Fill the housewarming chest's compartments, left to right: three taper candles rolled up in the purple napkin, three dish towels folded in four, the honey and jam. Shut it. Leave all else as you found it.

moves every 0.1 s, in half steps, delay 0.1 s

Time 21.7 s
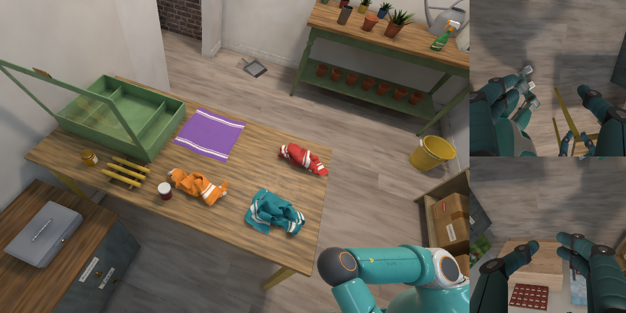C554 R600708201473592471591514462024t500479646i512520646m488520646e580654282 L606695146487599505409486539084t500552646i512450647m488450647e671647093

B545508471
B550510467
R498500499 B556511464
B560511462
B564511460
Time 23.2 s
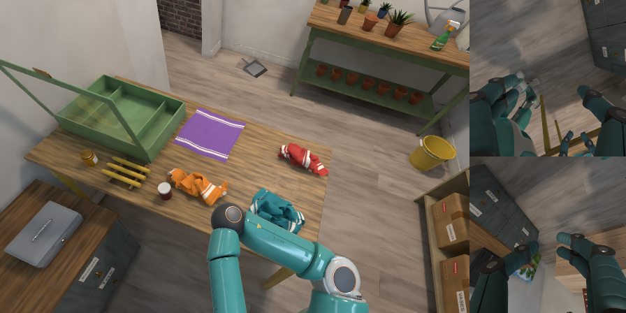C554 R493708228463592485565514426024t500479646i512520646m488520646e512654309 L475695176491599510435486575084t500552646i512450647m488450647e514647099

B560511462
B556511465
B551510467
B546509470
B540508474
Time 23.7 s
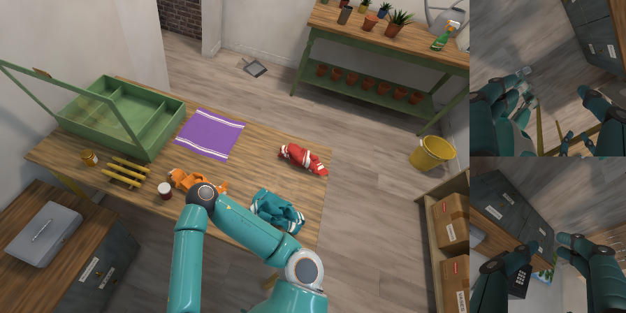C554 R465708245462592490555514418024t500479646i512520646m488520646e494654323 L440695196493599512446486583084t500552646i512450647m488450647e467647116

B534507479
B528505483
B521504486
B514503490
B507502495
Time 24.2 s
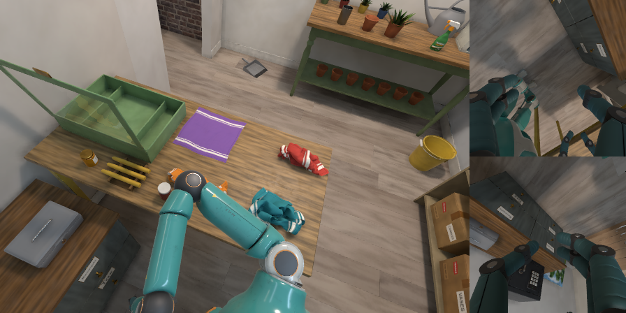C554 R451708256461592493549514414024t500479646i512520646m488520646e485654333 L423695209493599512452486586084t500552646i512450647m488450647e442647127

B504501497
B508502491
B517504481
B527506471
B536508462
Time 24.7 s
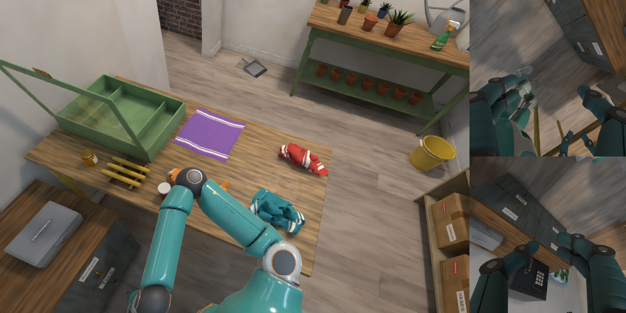C554 R448707261461592495545514412024t500479646i512520646m488520646e483654336 L418695215493599513455486588084t500552646i512450647m488450647e433647132

B543509454
B549510446
B555510440
B561511434
B564512430
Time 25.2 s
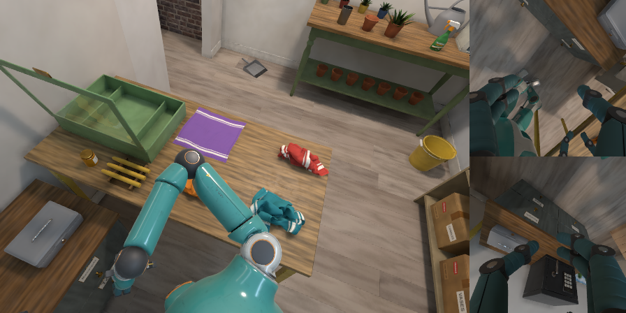C554 R431708287460592502527514405024t500479646i512520646m488520646e481654352 L393695247496599514473486595084t500552646i512450647m488450647e395647161

B567512426
B569512425
B570512424
B569512425
B567512427
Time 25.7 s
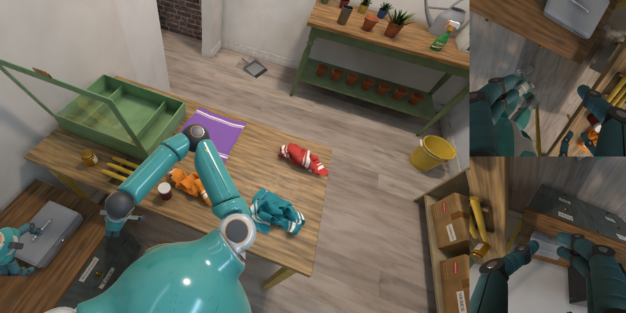C554 R417708329463592513500514401024t500479646i512520646m488520646e483654378 L369695302500599514500486599084t500552646i512450647m488450647e349647217

B564512430
B560511434
B555510440
B549509446
B542509454
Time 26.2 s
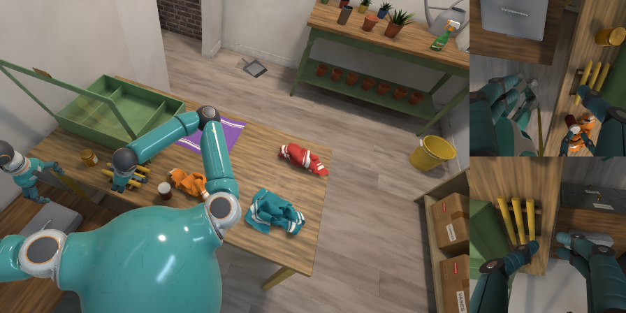C554 R415708369467592522476514404024t500479646i512520646m488520646e492654400 L362695354504599513525486596084t500552646i512450647m488450647e321647278

B534508462
B526506471
B518504480
B509502490
hold
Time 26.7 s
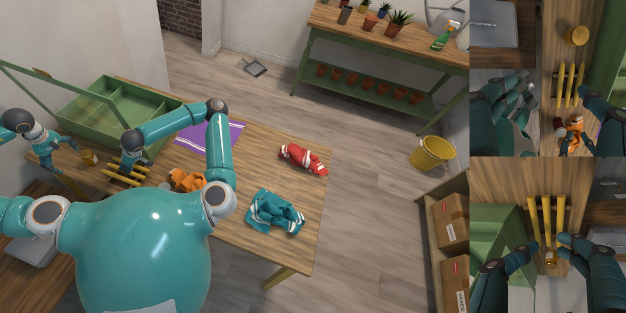C554 R418708387470592525465514407024t500479646i512520646m488520646e498654410 L363695378505599513536486592084t500552646i512450647m488450647e313647312

hold
hold
hold
hold
hold
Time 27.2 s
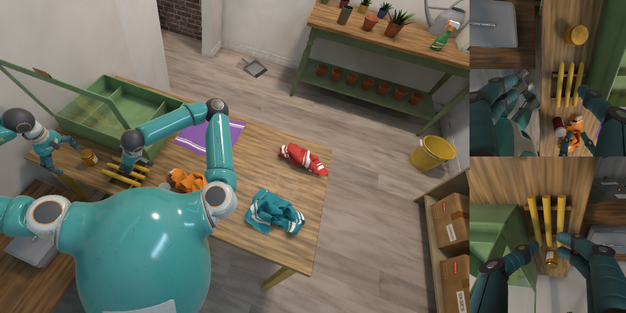C554 R418708386470592525465514407024t500479646i512520646m488520646e498654410 L363695378505599513536486592084t500552646i512450647m488450647e313647313

hold
R484526498499500497500
R468554499
R461566500500502496500
R461564500500502496500
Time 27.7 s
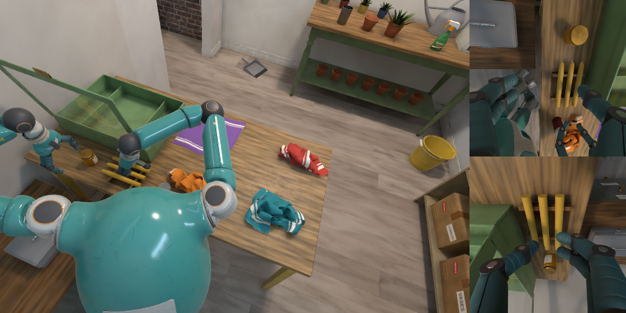C554 R413715386471593525465514407024t500479646i512520646m488520646e494657410 L363695378505599513536486592084t500552646i512450647m488450647e313647313

R462564498497500497500
R462562498497500497500
R460562498
R463558496499502497500
R477538498
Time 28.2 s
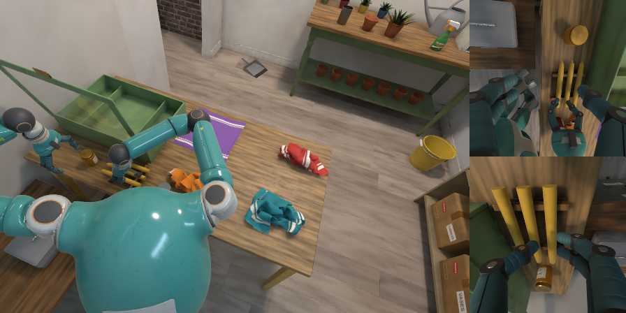C554 R403732386475594523465514407024t500479646i512520646m488520646e482667409 L363695378505599513536486592084t500552646i512450647m488450647e313647313

hold
hold
hold
R497510503
R494520504
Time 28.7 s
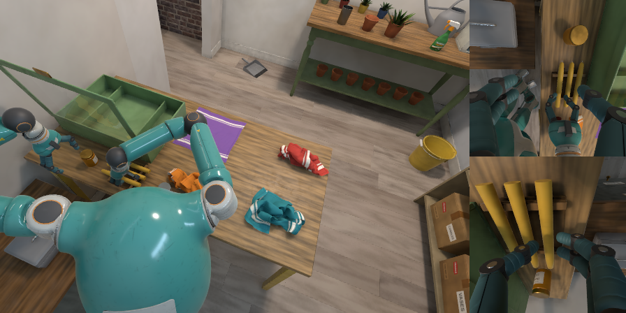C554 R401735386476594523464514408024t500479646i512520646m488520646e479670408 L363695378505599513536486592084t500552646i512450647m488450647e313647313

R493526506
R493524506
R493524506
R493522506
R497514503
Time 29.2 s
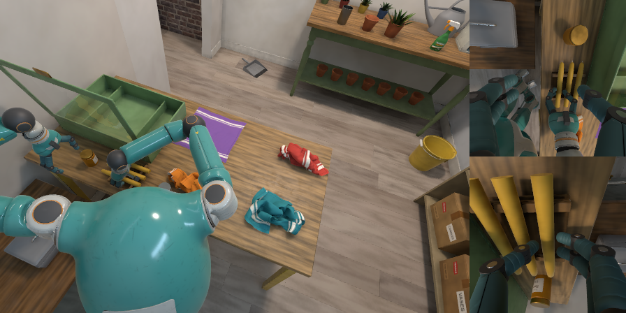C554 R399742388476594523464514408024t500479646i512520646m488520646e478674408 L363695378505599513536486592084t500552646i512450647m488450647e313647313

hold
hold
Rt500505500i500496500m500496500
Ri500495500m500495500
Rt500505500
Rt500500499i500498500m500495500
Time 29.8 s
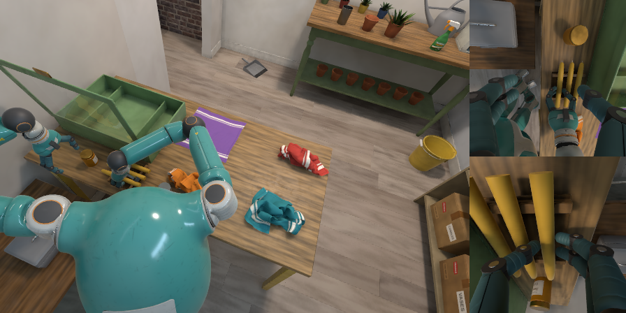C554 R399743388476594523464514408019t500482646i512518647m488518647e478676408 L363695378505599513536486592084t500552646i512450647m488450647e313647313

Ri500500499m500495500
Rt500505498i500496499m500498499
Rt500510497i500494498m500496498
Rt500513496i500491497m500493497
hold
Ri500491497m500492497
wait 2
R501488498
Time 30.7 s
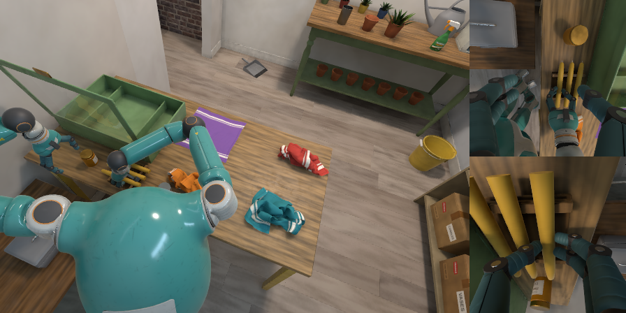C554 R399743388476594523464514408014t500484645i512517646m488515646e478675408 L363695378505599513536486592084t500552646i512450647m488450647e313647313

R501474498t500507498i500493498m500495498
R503468497m500497499
R503470497t500503499i500496499
R503470497t500502500i500498500m500499500
R503470497t500498502i500501502m500501502
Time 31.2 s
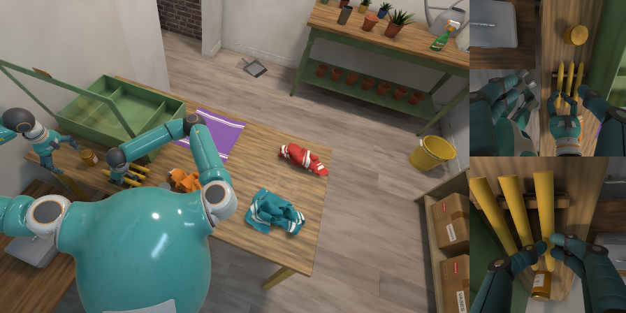C554 R400737387476594523464514408003t500491643i512511645m488511645e478672408 L363695378505599513536486592084t500552646i512450647m488450647e313647313

R503482499t500500502i500499502m500499502
Rt500501502i500498501m500498501
Rt500503501i500496500m500496500
R498500499t500504500i500495500m500495500
Ri500495500m500496500
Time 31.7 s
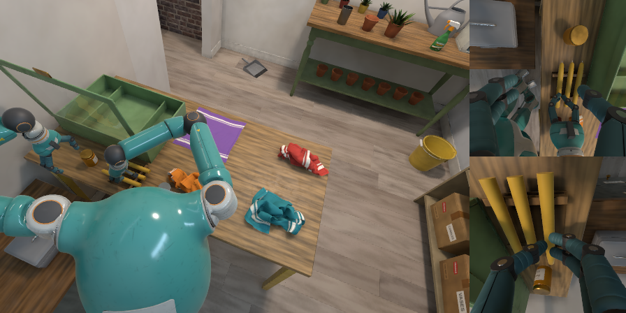C554 R400733387476594523464514408000t500491646i512509647m488509646e479670408 L363695378505599513536486592084t500552646i512450647m488450647e313647313

R503502499t500492500i500507500m500507500
R505506498t500485500i500514500m500514500
R506510496m500513500
R507512494
R507510494
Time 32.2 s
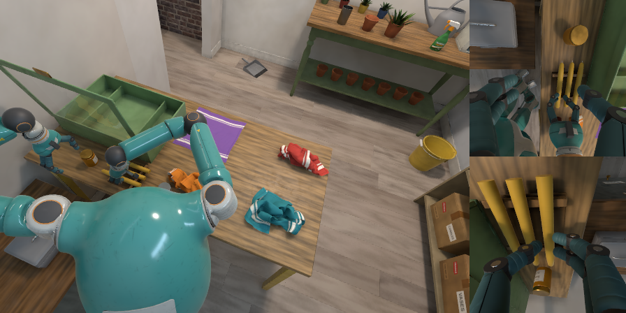C554 R401734386476594523464514408018t500482645i512517647m488517646e479670408 L363695378505599513536486592084t500552646i512450647m488450647e313647313

hold
R500502500
hold
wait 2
R497512503
R493524506
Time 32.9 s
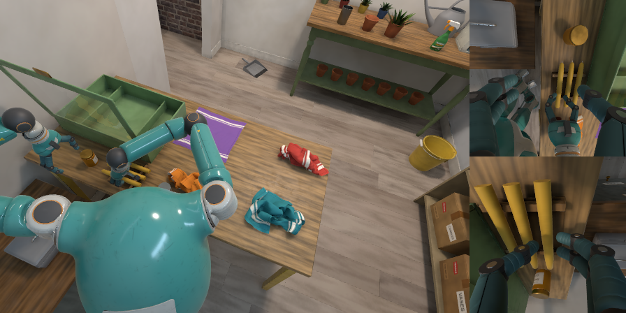C554 R401736386476594523464514408024t500479645i512520647m488520646e479671408 L363695378505599513536486592084t500552646i512450647m488450647e313647313

R493530508
R493528508
R493530508
R493528506
R495516502
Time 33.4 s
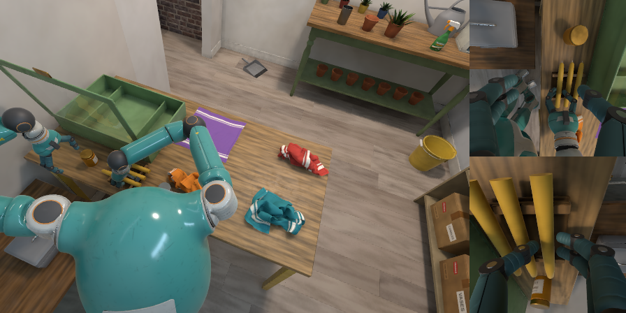C554 R400743388476594523464514408024t500479645i512520647m488520646e478676408 L363695378505599513536486592084t500552646i512450647m488450647e313647313

R497506501
hold
hold
Ri500495500m500496500
Rm500495500
Ri500495500
